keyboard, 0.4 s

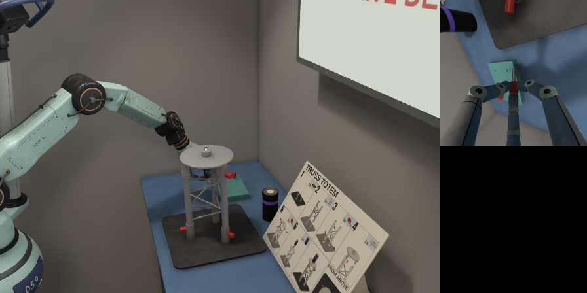R -82 741 1433, 50 86 8, -75 38 54, 12, tips 0 -14 146, 12 7 146, -13 7 146. Base. Camera 858, -2 40 92, 100 4 0

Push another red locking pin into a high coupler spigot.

> a30 r23 s36 k25 q29 l7 x12
